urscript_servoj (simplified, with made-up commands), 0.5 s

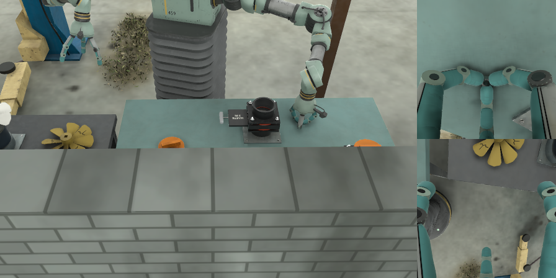R joints 85 65 -66 131 -145 128 -69, 431 -322 1073, 32 -9 -94, -9 -99 7, 142, tips 0 -82 147, 71 41 147, -71 41 147. L joints 52 85 -71 89 -117 84 -25, 362 591 860, 0 0 -100, 100 -8 0, 10, tips 0 13 133, 11 -7 133, -12 -6 133. Torso joints 396. Base. Camera 1559 534 1979, -66 -19 -73, -27 96 -1
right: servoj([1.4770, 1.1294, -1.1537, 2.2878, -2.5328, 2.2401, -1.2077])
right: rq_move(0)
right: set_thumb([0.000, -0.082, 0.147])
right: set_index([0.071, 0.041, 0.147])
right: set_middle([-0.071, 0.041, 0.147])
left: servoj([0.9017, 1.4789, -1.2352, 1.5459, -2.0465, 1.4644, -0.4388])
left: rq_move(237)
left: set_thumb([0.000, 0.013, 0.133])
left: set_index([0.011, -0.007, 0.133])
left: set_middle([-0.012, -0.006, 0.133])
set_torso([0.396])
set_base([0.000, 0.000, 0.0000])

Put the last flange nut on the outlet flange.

left: servoj([0.8989, 1.4761, -1.2365, 1.5422, -2.0452, 1.4593, -0.4381])
left: rq_move(255)
left: set_thumb([0.000, 0.010, 0.131])
left: set_index([0.006, -0.004, 0.130])
left: set_middle([-0.007, -0.003, 0.129])
set_base([0.000, 0.000, -0.0002])
